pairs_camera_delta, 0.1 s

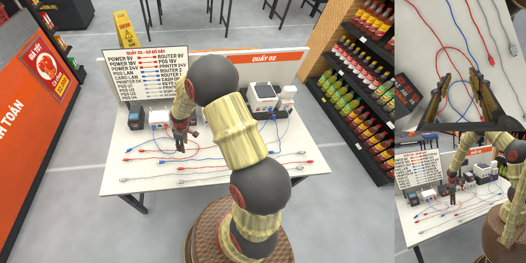R -80 80 988, -1 56 83, -36 77 -53, 50. Base. Camera 1734, 0 -58 -82

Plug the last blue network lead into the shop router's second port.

position x=-53 y=+25 z=-16 rotation rx=-0.5 ry=-7.3 rz=-9.6 | base forward=+0 left=+0 turn_left=+0.0
